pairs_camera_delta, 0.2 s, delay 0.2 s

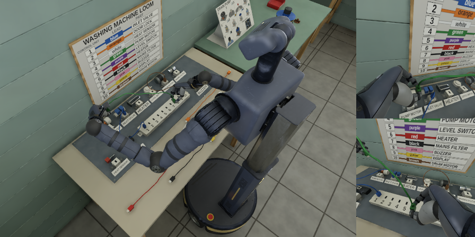R -19 -107 1377, -37 82 43, -75 -54 39, 4, tips 15 34 124, 15 61 125, 7 45 63, -10 43 56, -22 42 51. L -359 -38 1229, 34 -2 94, 78 56 -27, 4, tips 15 -33 124, 17 -60 126, 7 -45 63, -10 -43 56, -22 -42 51. Base. Camera 1194, 3 -58 -81

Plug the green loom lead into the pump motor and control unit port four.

R: position x=-63 y=+32 z=+16 rotation rx=-4.4 ry=-3.8 rz=+2.4 grip=-4 thumb thumb_x=+2 thumb_y=+17 thumb_z=-6 index index_x=+3 index_y=-19 index_z=-7 middle middle_x=+0 middle_y=+0 middle_z=+0 ring ring_x=+0 ring_y=+0 ring_z=+0 little little_x=+1 little_y=-1 little_z=+0 | L: position x=-44 y=+48 z=+59 rotation rx=-2.3 ry=+1.7 rz=-2.1 grip=-4 thumb thumb_x=+2 thumb_y=-18 thumb_z=-6 index index_x=+2 index_y=+20 index_z=-8 middle middle_x=+0 middle_y=+0 middle_z=+1 ring ring_x=-1 ring_y=+0 ring_z=+0 little little_x=+0 little_y=+0 little_z=+1 | base forward=+0 left=+0 turn_left=+0.0
